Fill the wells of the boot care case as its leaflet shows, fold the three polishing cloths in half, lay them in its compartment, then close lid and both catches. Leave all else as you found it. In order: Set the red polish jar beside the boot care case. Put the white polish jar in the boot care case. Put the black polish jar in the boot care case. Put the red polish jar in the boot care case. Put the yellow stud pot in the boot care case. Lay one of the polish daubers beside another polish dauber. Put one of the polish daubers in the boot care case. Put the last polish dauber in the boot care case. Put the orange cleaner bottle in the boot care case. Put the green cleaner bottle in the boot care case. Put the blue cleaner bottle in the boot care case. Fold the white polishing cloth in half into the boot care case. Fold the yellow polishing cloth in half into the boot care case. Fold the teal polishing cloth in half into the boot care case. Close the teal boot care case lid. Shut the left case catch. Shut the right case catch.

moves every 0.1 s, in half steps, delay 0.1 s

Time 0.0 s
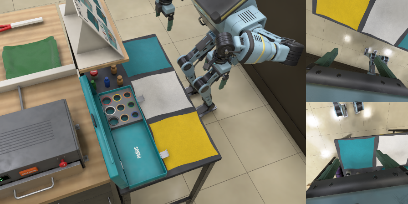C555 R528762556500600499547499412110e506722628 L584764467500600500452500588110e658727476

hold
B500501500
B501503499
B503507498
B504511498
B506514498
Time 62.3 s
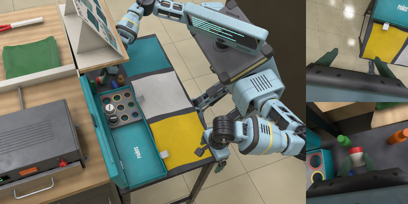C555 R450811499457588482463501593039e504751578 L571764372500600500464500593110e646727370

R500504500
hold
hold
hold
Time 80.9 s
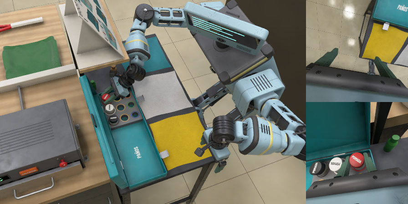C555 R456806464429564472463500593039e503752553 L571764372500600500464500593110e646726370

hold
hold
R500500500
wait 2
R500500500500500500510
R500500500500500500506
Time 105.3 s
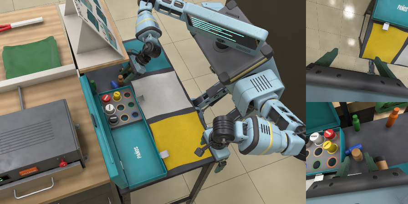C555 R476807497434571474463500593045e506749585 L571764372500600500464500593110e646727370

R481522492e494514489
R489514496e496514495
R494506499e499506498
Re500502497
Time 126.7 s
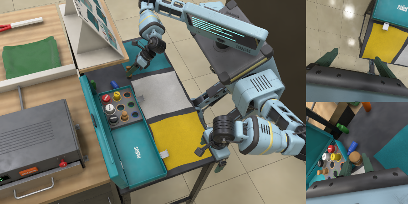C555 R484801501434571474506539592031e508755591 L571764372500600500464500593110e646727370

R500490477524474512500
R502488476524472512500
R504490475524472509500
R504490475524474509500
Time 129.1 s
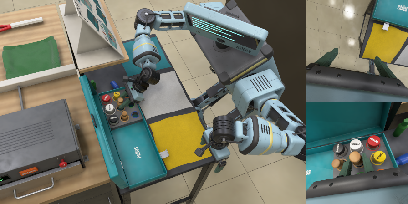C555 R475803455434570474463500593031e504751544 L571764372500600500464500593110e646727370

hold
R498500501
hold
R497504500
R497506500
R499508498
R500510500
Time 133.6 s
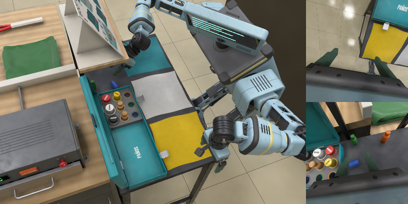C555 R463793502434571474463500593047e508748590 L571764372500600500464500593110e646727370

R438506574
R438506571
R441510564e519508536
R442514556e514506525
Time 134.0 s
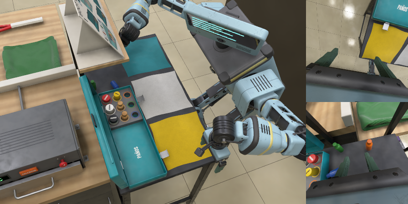C555 R450795517434571474463500593047e513751602 L571764372500600500464500593110e646727370

R450516540
R460516523
R476514511
R488508504
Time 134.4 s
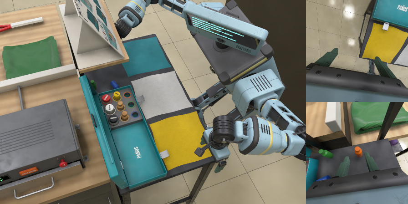C555 R440798525434571474463500593047e515753605 L571764372500600500464500593110e646727370

hold
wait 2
R499502498
R495506496
R486516495
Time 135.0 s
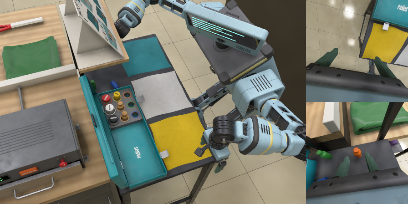C555 R439799525434571474463500593047e514754605 L571764372500600500464500593110e646727370

R480524493500500500496
R473530490
R470532490
R471532492
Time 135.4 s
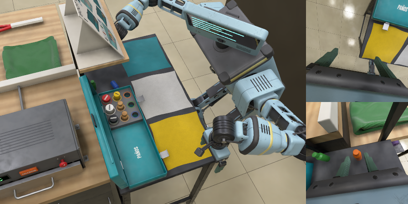C555 R435803524434571474463500593043e513755602 L571764372500600500464500593110e646727370

R476528491
R484518495
R492508496500500500497
R497502500500500500497
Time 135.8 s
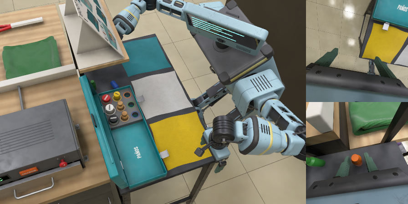C555 R430809522434571474463500593043e510758598 L571764372500600500464500593110e646727370

hold
hold
hold
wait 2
R500500500500500500494
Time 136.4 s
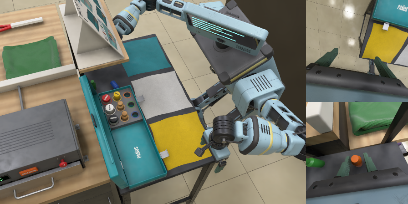C555 R429809522434571474463500593040e510758597 L571764372500600500464500593110e646727370

hold
R500500500500500500494
hold
R500500500500500500494
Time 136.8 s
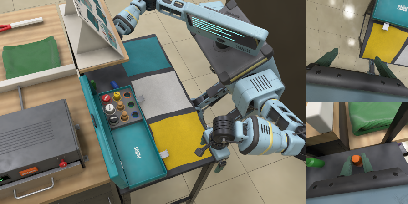C555 R429809522434571474463500593028e510758597 L571764372500600500464500593110e646727370

hold
hold
hold
R500500500500500500494
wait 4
R503496500
R506490501
R510484500
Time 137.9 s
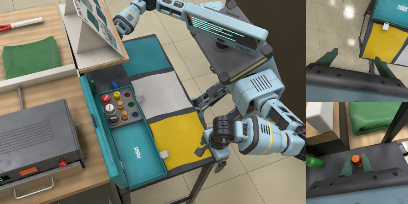C555 R430809522434571474463500593027e510758597 L571764372500600500464500593110e646727370

R525482496
R538482491
R551486484e507488512
R560490480e505488506
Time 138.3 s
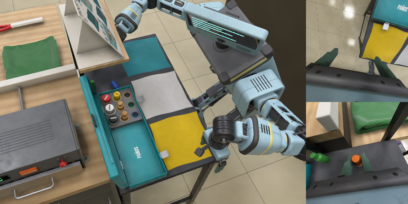C555 R436805521434570473463500593027e511757600 L571764372500600500464500593110e646727370

R566490478
R568488477
R565490474
R563486468
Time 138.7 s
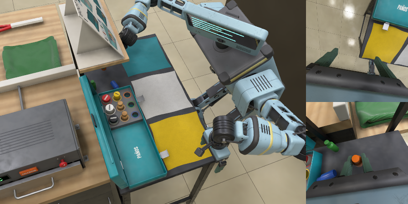C555 R450803516434570474463500593027e512755602 L571764372500600500464500593110e646727370

R559484458
R554482452
R552480449e484478459
R552478446
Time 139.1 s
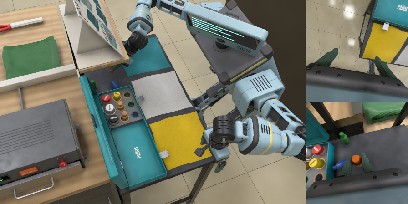C555 R464799505434571474463500593027e510752595 L571764372500600500464500593110e645727370

R551478444
R550480443
R543486440
R534490439
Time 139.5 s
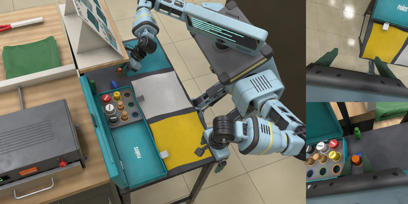C555 R473795495434571474463500593027e507749587 L571764372500600500464500593110e645727370

R528496437
R523500438
R522506443
R518512451e495498446
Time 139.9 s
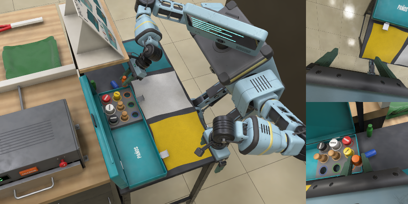C555 R479795481434571474463500593027e504747573 L571764372500600500464500593110e645727370

R514518465
R509520476
R505522486
R502518493
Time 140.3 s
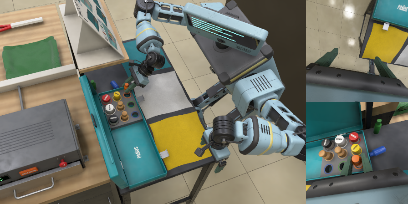C555 R481798474434571474463500593027e503748563 L571764372500600500464500593110e646727370

R502514499
hold
R500502500
hold
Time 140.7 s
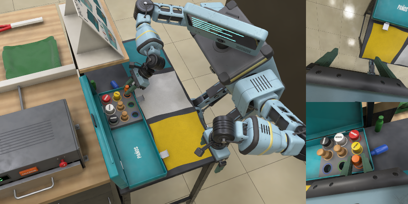C555 R482801474434571474463500593027e503750562 L571764372500600500464500593110e646727370

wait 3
R500502500
R500506500
R500510500
R500514500
R500516500
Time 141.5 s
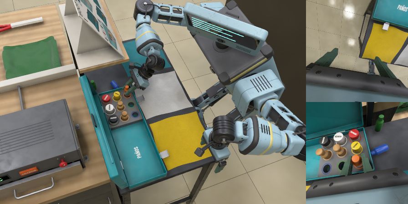C555 R482802474434571474463500593027e503750562 L571764372500600500464500593110e646727370

R500518500
R500518500
R500516500
R500514500
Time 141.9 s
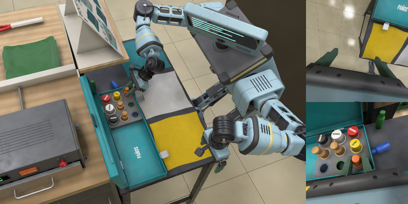C555 R482806474434571474463500593027e502753562 L571764372500600500464500593110e646727370

hold
R500504500
hold
hold
hold
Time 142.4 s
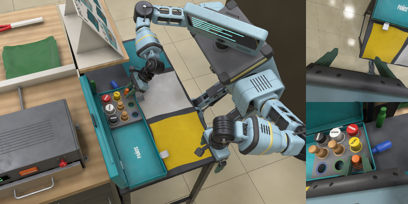C555 R482808474434571474463500593027e502754562 L571764372500600500464500593110e646727370

R500500500500500500510
R500500500500500500508
hold
hold
hold
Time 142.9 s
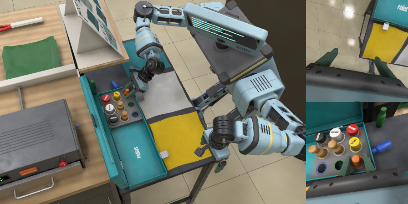C555 R482808474434571474463500593035e502754562 L571764372500600500464500593110e646727370

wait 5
R501498502
R501494502
R504482502
R508472504500500500503
R509462506
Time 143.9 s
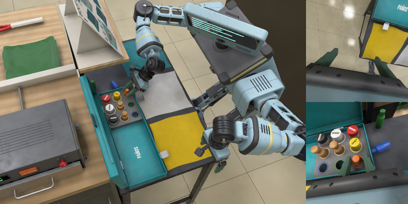C555 R482805474434571474463500593036e502753562 L571764372500600500464500593110e646727370

R504456509
R491458514
R474464522500500500504
R456478531e506486541
